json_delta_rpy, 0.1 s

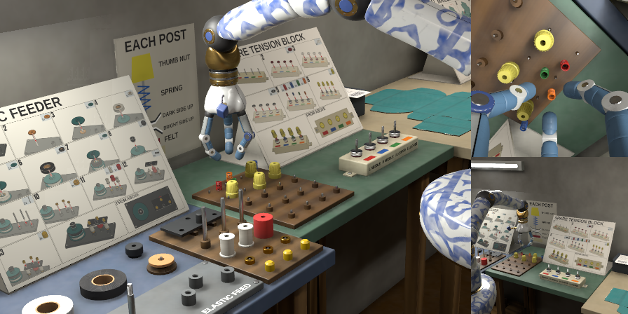R 660 -36 89, -1 -1 -100, 99 -10 -1, 36, tips 0 -26 146, 23 13 147, -22 13 147. Base. Camera -34 1266 582, 44 -84 -32, -89 -45 -4

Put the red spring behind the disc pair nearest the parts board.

{"arm": {"position": {"x": 2.8, "y": 3.7, "z": -7.6}}}
